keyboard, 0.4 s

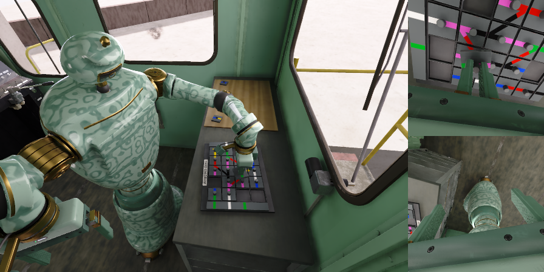R -278 412 123, 0 100 1, -93 0 -37, 110. L 108 584 420, -1 100 0, 3 0 100, 11. Base. Camera 662, -3 69 72, 100 5 0

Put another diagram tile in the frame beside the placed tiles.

L> d4 f17 s64 e12 x11
